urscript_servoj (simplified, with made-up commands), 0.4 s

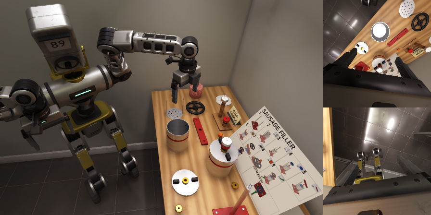R joints 137 50 -99 122 -51 97 -108, 296 -171 362, 0 0 -100, 0 -100 0, 110. L joints 147 -20 128 87 -143 -86 -43, 422 337 397, 1 0 -100, -6 100 0, 110. Torso joints 382. Base. Camera 867 -110 891, -60 43 -67, 60 80 -1
right: servoj([2.3829, 0.8713, -1.7313, 2.1327, -0.8843, 1.6923, -1.8795])
right: rq_move(0)
left: servoj([2.5719, -0.3462, 2.2323, 1.5242, -2.4894, -1.5002, -0.7532])
left: rq_move(0)
set_torso([0.382])
set_base([0.000, 0.000, 0.0000])

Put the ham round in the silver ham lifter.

left: servoj([2.5641, -0.2369, 2.1394, 1.7302, -2.5098, -1.3117, -0.9689])
set_base([0.000, 0.000, -0.0001])
